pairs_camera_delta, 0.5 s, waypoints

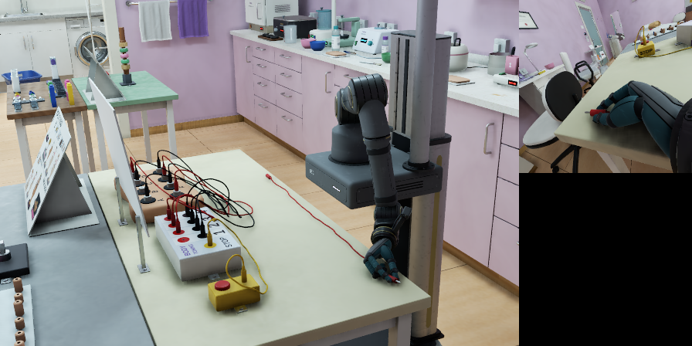R 297 237 1341, 35 65 -67, -93 16 -33, 0, tips 15 31 106, 18 49 107, 5 37 58. Base. Camera 1456, -4 -94 -34

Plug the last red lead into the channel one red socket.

position x=-27 y=-70 z=+4 rotation rx=+9.5 ry=-5.6 rz=-0.5 thumb thumb_x=-1 thumb_y=+10 thumb_z=-2 index index_x=-3 index_y=-11 index_z=-3 middle middle_x=+0 middle_y=+0 middle_z=-4 | base forward=+0 left=+0 turn_left=+0.0
